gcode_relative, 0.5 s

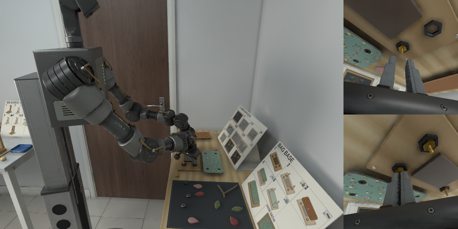R 582 62 43, 37 25 -89, -56 83 0, 3. L 627 225 66, 44 13 -89, -30 95 -1, 18. Base. Camera 257 -917 714, 18 92 -34, 98 -20 -2

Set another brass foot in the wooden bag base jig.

T1 G91 G1 X0.3 Y0.1 Z-5.1 A0.0 B0.0 C0.0 S0.2
T2 G91 G1 X-4.8 Y0.6 Z0.6 A-0.1 B0.2 C-0.5 S18.2
